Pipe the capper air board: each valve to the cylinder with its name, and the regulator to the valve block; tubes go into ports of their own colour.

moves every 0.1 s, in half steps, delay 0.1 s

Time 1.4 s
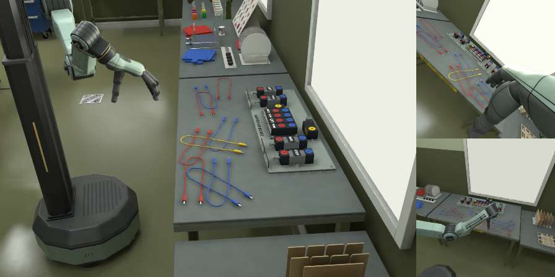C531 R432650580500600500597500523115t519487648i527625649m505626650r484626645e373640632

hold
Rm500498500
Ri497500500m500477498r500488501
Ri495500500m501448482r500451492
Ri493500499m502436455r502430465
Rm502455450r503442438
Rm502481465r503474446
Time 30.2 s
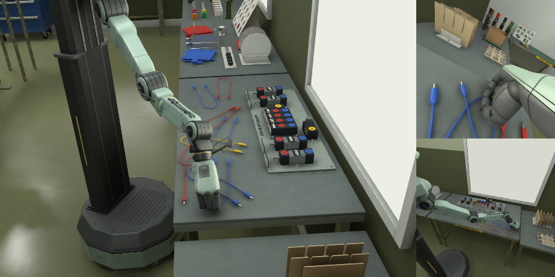C531 R500727520515599500498500400000t523546629i525563631m508552588r486548578e442661623

Rm500500496r500500497
Rm500500496r500500497
Rm500500496r500501497
Rm500500496r500501497
Rt501508496i502492496m500500496r500501497
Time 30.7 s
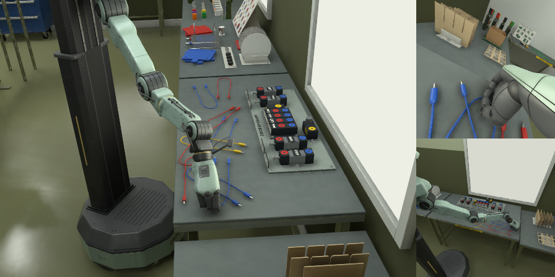C531 R500727520515599500498500400000t523546629i525563631m508552581r487549573e442661623

R500494500t501511495i502489494m500501497r500501497
R500484500t501511494i502489493m500501498
R500470500t500512494m500501498r500501498
R501456502t499509496i499492495r500502498
R500432509499500503500t499506497i499494496
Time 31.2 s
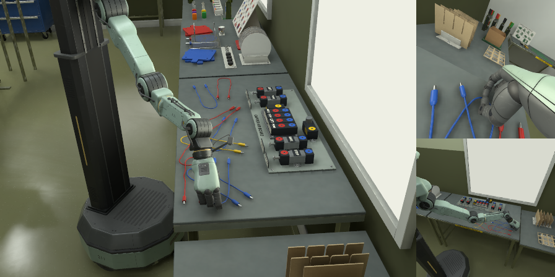C531 R500724520515599500498500400000t524547629i528562631m508554577r486550569e441661624

R499408516500500504500
R498400526501500506500t500507496i500493495
R496400531501500506500t500508496i501492495
R497400533502500508500t500509495i501491494
R499398530502500508500t501510494i502490493
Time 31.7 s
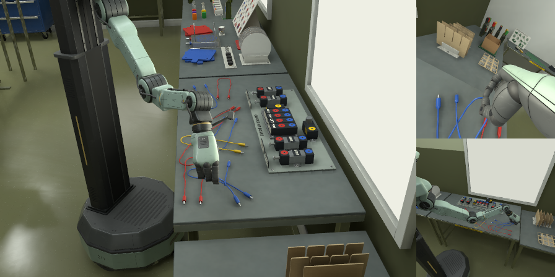C531 R499700526512599499497499400000t523547629i526563631m508554576r486552567e442664626

R498396523502500508500t501511494i502489493
R498396519503500510500t501512493i502488492
R499394516503500510500
R499394516502500508500
R500394513501500506500
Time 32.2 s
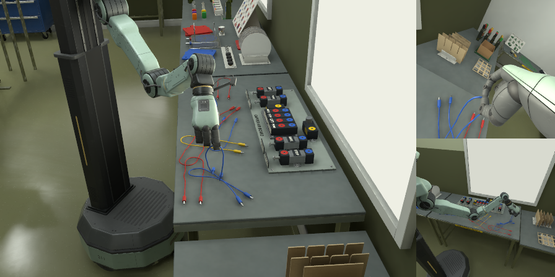C531 R498672532504600499497500400000t525547629i529562631m508554576r486552567e448657624

R499398512501500506500
R500414509
R499436507t499511494i499490493
R500458504501500502500t499510495i499491494
R501474502t498506497i498494496
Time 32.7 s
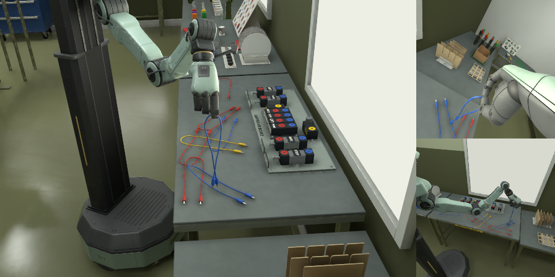C531 R498648535501600500497500400000t525547629i528562631m508554576r486552567e453644620

R501490502
hold
hold
hold
hold
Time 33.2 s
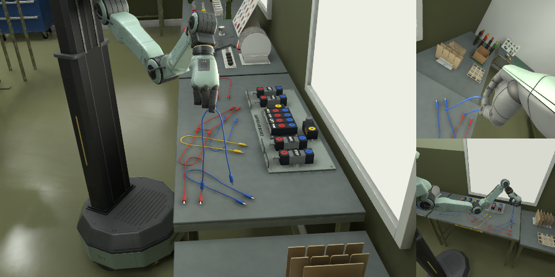C531 R498644535500600500497500400000t523547629i525563631m508554576r486552567e454642619

hold
hold
hold
hold
hold
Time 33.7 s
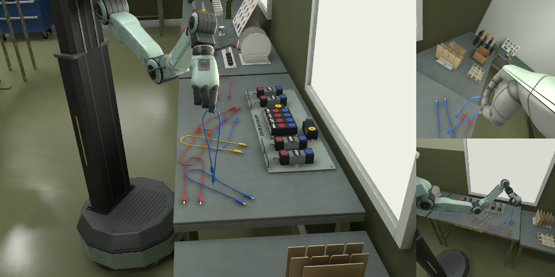C531 R498644535500600500497500400000t523547629i525563631m508554576r486552567e454642619

hold
hold
hold
hold
hold
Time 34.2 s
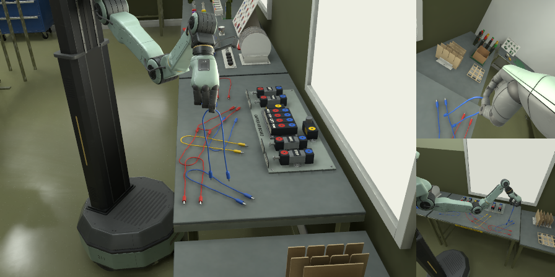C531 R498644535500600500497500400000t523547629i525563631m508554576r486552567e454642619

hold
hold
hold
hold
hold
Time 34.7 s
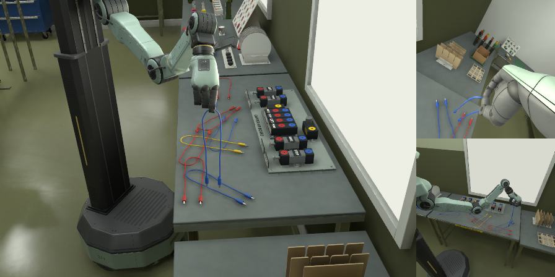C531 R498644535500600500497500400000t523547629i525563631m508554576r486552567e454642619

hold
hold
hold
hold
hold
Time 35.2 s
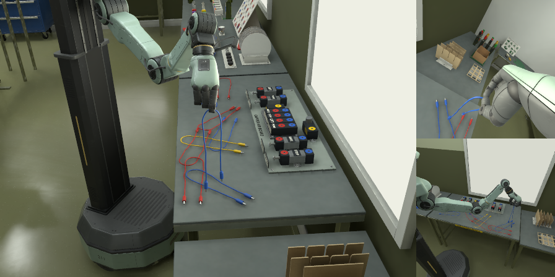C531 R498644535500600500497500400000t523547629i525563631m508554576r486552567e454642619

hold
hold
hold
hold
hold
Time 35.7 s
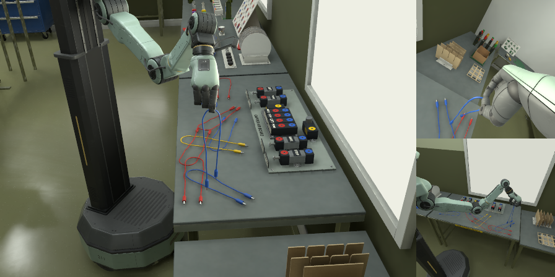C531 R498644535500600500497500400000t523547629i525563631m508554576r486552567e454642619

hold
hold
hold
hold
hold
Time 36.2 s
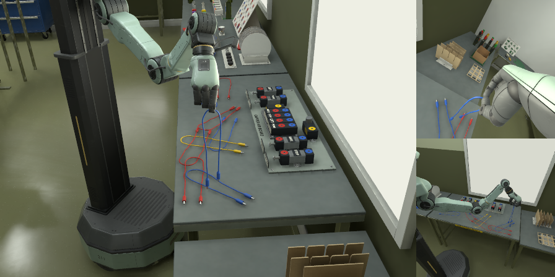C531 R498644535500600500497500400000t523547629i525563631m508554576r486552567e454642619

hold
hold
R514498511
R532498524498498501500
R559500542
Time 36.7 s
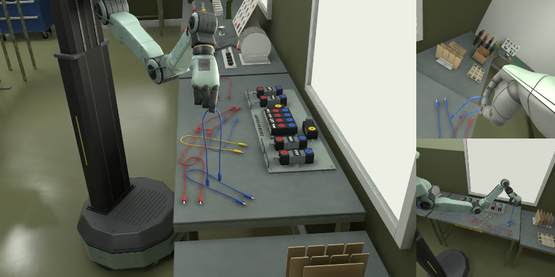C531 R499644536500600500497500400000t523547629i525563631m508554576r486552567e455641619

R578504557497500499500
R583508566495500498500
R574518570493498499500
R548540572494496501500t500507496i501493495
R518562574496498500500t500506497i501494496
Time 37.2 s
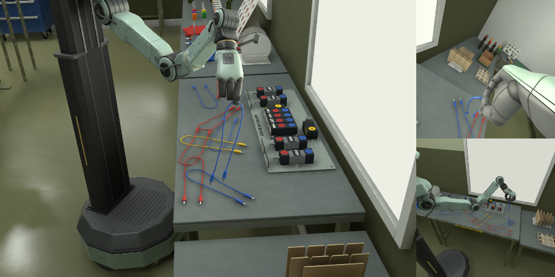C531 R518646551500600496499496400000t523547629i525563631m508554576r486552567e465644630

R491574570496498500500i501493496
R473576566494496501500t501507496i502492495
R463576564495498503500t501508495i502491494
R462574567496498505500t501510495i502490494
R462572567497498508500t501511494i502489493
